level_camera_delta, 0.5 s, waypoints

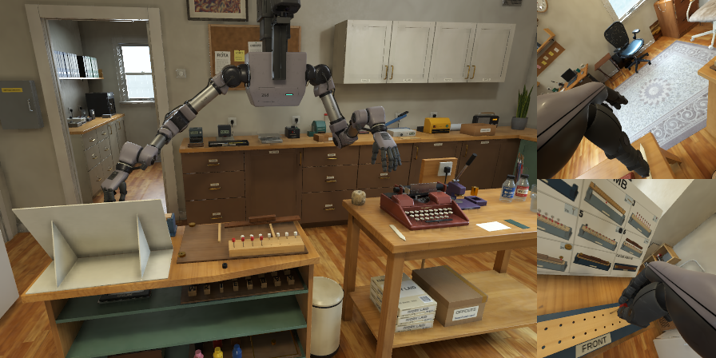R -606 484 1198, 0 100 0, -50 0 -87, 4, tips 14 36 124, 21 55 125, 5 55 125, -12 42 56, -28 40 51. L 466 352 1305, 0 100 0, -19 0 98, 96, tips 15 12 123, 26 -105 124, 5 -106 125, -16 -106 122, -40 -102 103. Base. Camera 1478, 0 30 95, 100 1 0

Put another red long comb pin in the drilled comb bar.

R500540498502500499496t502512496i499492497m500495497r500499500l500499500 L500500500 B500500500
